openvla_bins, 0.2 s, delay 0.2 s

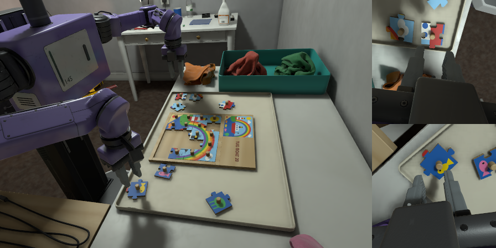R -146 139 622, 10 81 58, 62 -51 60, 30. L -38 -212 1002, 9 80 59, -96 -8 26, 30. Base. Camera 534, -10 -81 -58

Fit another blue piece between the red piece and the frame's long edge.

128 128 128 128 128 128 81 131 139 138 128 128 128 80 128 128 128
